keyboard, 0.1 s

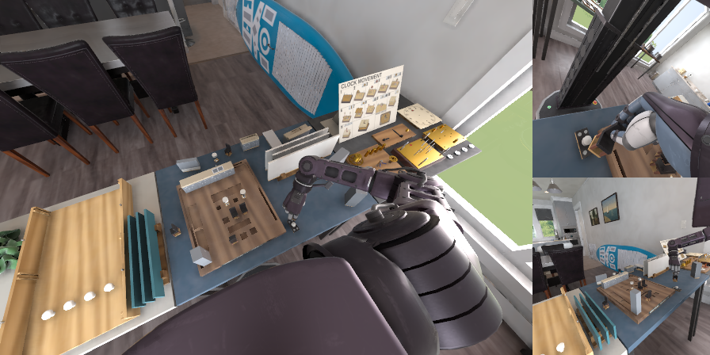R 102 630 232, -3 100 -6, -48 -6 -88, 1, tips 13 32 104, 20 45 106, 6 46 105, -8 35 48, -18 34 43. Base. Head -25 58. Camera 747, 0 85 53, 100 0 0

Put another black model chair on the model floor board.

> a19 s5 q7 x1
